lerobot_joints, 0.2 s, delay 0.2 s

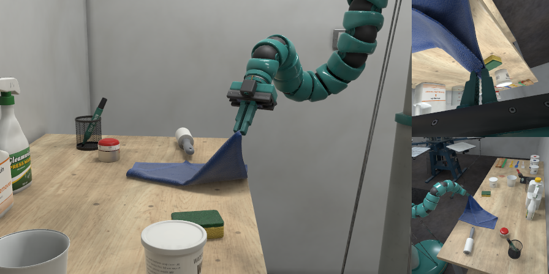R joints 19 2 17 35 52 -31 -1, 602 -215 155, 63 21 -74, -32 95 0, 6. Torso joints 870. Camera 1383 473 395, -67 -70 -24, -72 69 2
{"j1.pos": 19.4, "j2.pos": 2.0, "j3.pos": 17.0, "j4.pos": 35.1, "j5.pos": 51.6, "j6.pos": -30.9, "j7.pos": -0.6, "grip.pos": 6, "t1.pos": 870.3}

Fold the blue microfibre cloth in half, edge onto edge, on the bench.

{"j1.pos": 36.0, "j2.pos": -0.5, "j3.pos": 17.5, "j4.pos": 36.6, "j5.pos": 60.1, "j6.pos": -30.3, "j7.pos": -10.6, "grip.pos": 7, "t1.pos": 870.4}
